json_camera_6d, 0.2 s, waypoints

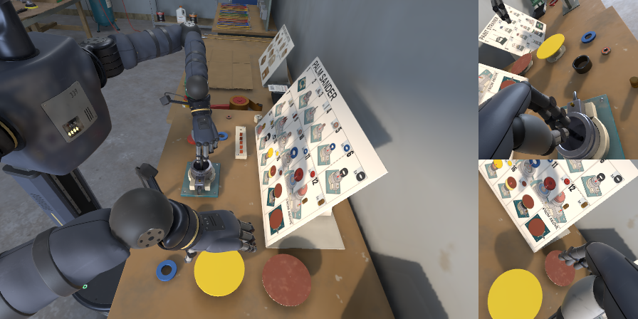R -44 172 478, -6 71 70, 90 -27 35, 96, tips 15 -12 123, 21 106 124, 4 106 125, -13 107 122, -28 104 102. L -127 -8 789, -8 76 64, -32 -63 71, 0, tips 15 -41 124, 24 -56 126, 6 -53 125, -10 -42 57, -22 -42 51. Base. Camera 656, 6 -71 -70
{"right": {"position": [-0.044, 0.172, 0.478], "rotation": [-0.440, -0.649, 0.621, 0.896, -0.272, 0.351], "gripper": 0.096, "thumb": [0.015, -0.012, 0.123], "index": [0.021, 0.106, 0.124], "middle": [0.004, 0.106, 0.125], "ring": [-0.013, 0.107, 0.122], "little": [-0.028, 0.104, 0.102]}, "left": {"position": [-0.127, -0.008, 0.789], "rotation": [-0.943, 0.146, -0.299, -0.322, -0.628, 0.708], "gripper": 0.000, "thumb": [0.015, -0.041, 0.124], "index": [0.024, -0.056, 0.126], "middle": [0.006, -0.053, 0.125], "ring": [-0.010, -0.042, 0.057], "little": [-0.022, -0.042, 0.051]}, "base": [0.000, 0.000, 0.000]}

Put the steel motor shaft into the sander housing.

{"right": {"position": [-0.044, 0.172, 0.478], "rotation": [-0.440, -0.648, 0.621, 0.896, -0.272, 0.350], "gripper": 0.096, "thumb": [0.015, -0.012, 0.123], "index": [0.021, 0.106, 0.124], "middle": [0.004, 0.106, 0.125], "ring": [-0.013, 0.107, 0.122], "little": [-0.028, 0.104, 0.102]}, "left": {"position": [-0.128, -0.006, 0.792], "rotation": [-0.944, 0.136, -0.302, -0.318, -0.620, 0.717], "gripper": 0.001, "thumb": [0.015, -0.049, 0.121], "index": [0.023, -0.050, 0.124], "middle": [0.006, -0.051, 0.123], "ring": [-0.010, -0.043, 0.056], "little": [-0.021, -0.041, 0.051]}, "base": [0.000, 0.000, 0.000]}
